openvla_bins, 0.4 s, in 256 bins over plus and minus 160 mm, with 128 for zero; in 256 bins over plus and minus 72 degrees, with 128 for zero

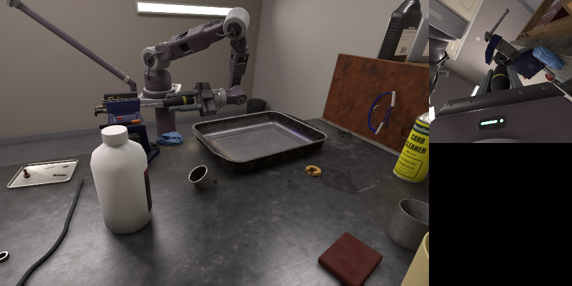R -144 -135 795, -92 16 -37, 24 95 -20, 35. Camera 1256, 3 -89 -46

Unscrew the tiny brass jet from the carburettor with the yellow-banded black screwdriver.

125 127 127 128 128 128 57
